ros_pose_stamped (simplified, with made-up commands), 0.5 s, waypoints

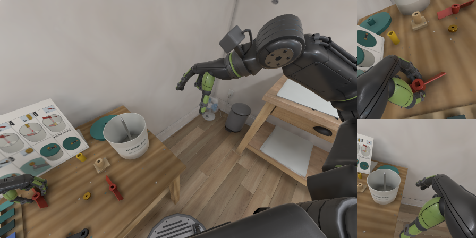R 394 -134 396, 0 39 -92, 95 28 12, 96, tips 15 -12 123, 24 105 124, 6 106 125, -10 40 66, -22 39 59. L 382 525 20, -28 -12 -95, -63 77 9, 25, tips 15 -29 124, 23 -68 125, 6 -68 125, -10 -40 65, -22 -39 59. Base. Camera 101 -19 622, 68 -18 -71, -25 -97 0
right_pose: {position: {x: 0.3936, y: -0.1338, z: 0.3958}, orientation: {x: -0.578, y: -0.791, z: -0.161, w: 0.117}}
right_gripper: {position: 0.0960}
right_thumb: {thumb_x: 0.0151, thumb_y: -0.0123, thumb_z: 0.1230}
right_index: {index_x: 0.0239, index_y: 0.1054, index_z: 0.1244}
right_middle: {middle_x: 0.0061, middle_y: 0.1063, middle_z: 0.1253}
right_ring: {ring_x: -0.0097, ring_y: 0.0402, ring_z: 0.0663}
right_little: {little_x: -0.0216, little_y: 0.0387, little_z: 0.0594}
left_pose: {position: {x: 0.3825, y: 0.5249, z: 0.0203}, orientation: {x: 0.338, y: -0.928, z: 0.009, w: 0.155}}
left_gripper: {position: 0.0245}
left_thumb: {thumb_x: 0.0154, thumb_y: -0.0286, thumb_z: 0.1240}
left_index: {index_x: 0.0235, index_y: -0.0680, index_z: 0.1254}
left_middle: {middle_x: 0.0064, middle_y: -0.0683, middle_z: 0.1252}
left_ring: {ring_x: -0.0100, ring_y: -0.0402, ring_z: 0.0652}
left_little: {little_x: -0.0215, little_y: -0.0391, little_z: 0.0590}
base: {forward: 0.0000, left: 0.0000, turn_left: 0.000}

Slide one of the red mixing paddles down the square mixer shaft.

right_pose: {position: {x: 0.3937, y: -0.1337, z: 0.3958}, orientation: {x: -0.578, y: -0.791, z: -0.162, w: 0.117}}
right_thumb: {thumb_x: 0.0149, thumb_y: -0.0120, thumb_z: 0.1231}
right_index: {index_x: 0.0231, index_y: 0.1056, index_z: 0.1243}
right_ring: {ring_x: -0.0096, ring_y: 0.0404, ring_z: 0.0665}
right_little: {little_x: -0.0215, little_y: 0.0387, little_z: 0.0593}
left_pose: {position: {x: 0.3828, y: 0.5244, z: 0.0527}, orientation: {x: 0.338, y: -0.928, z: 0.009, w: 0.155}}
left_gripper: {position: 0.0067}
left_thumb: {thumb_x: 0.0163, thumb_y: -0.0424, thumb_z: 0.1203}
left_index: {index_x: 0.0225, index_y: -0.0604, index_z: 0.1236}
left_middle: {middle_x: 0.0064, middle_y: -0.0598, middle_z: 0.1219}
left_ring: {ring_x: -0.0099, ring_y: -0.0402, ring_z: 0.0596}
left_little: {little_x: -0.0204, little_y: -0.0394, little_z: 0.0539}
base: {forward: -0.0001, left: 0.0000, turn_left: 0.000}
